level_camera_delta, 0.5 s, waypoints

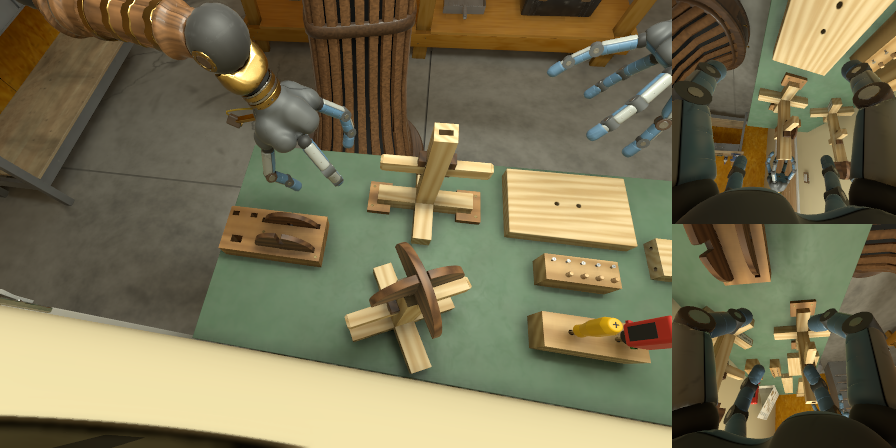R -73 542 382, 38 92 -6, 80 -29 53, 112, tips 0 -71 179, 58 0 179, 0 61 179, -60 0 179. L 462 533 464, -57 82 -10, 70 41 -59, 195, tips 0 110 179, 110 0 178, 0 -110 178, -109 0 179. Base. Camera 802, -8 91 41, 100 8 0

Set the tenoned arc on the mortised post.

R461513475516539494458t500523500i478500500m500478500r522500500 L500500500t500500500i500500500m500500500r500500500 B500500500
